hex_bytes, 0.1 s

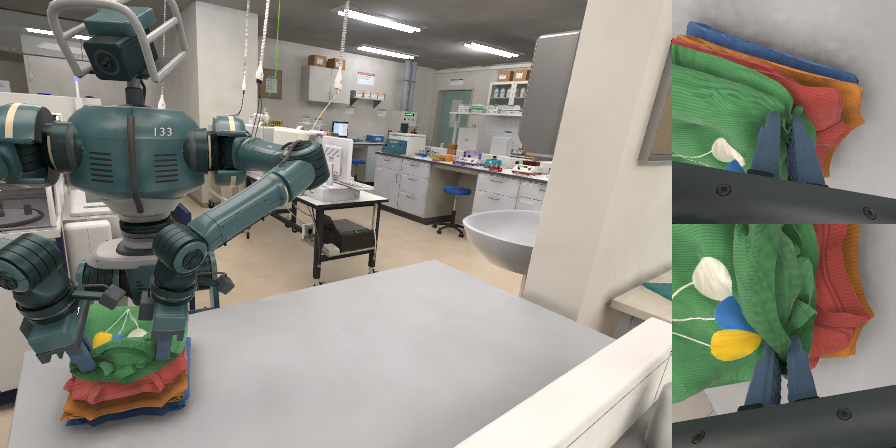R -382 407 528, 7 94 32, 38 27 -89, 7. L -275 407 566, -24 96 14, 33 22 -92, 8. Base. Camera 1292, 2 27 96, 100 -6 0

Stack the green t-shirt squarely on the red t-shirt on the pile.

8007FE80B7CE804802F667FF7FE8087DE8057FAF38800800800
